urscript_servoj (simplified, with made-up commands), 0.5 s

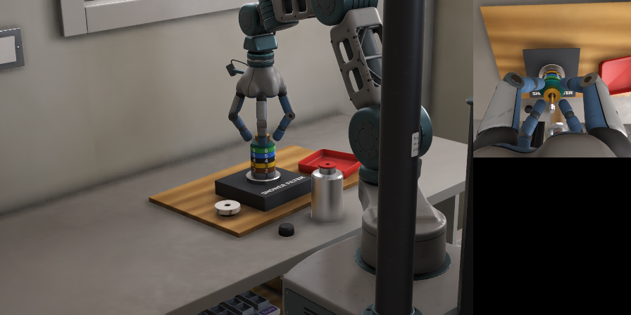R joints 40 -34 22 90 0 68 125, 595 -152 158, 0 0 -100, -65 -76 0, 45, tips 0 -32 157, 32 0 157, 0 32 157, -32 0 157. Torso joints 571. Base. Camera -704 939 702, 74 -58 -33, -62 -78 -3
servoj([0.7059, -0.5976, 0.3837, 1.5666, -0.0025, 1.1899, 2.1748])
rq_move(184)
set_thumb([0.000, -0.032, 0.157])
set_index([0.032, 0.000, 0.157])
set_middle([0.000, 0.032, 0.157])
set_ring([-0.032, 0.000, 0.157])
set_torso([0.571])
set_base([0.000, 0.000, 0.0000])

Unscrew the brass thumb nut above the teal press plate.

servoj([0.6201, -0.4818, 0.3573, 1.6071, -0.0046, 1.1754, 2.7805])
rq_move(210)
set_thumb([0.000, -0.024, 0.158])
set_index([0.026, 0.000, 0.157])
set_middle([0.000, 0.026, 0.157])
set_ring([-0.026, 0.000, 0.157])
set_base([0.000, 0.000, -0.0001])
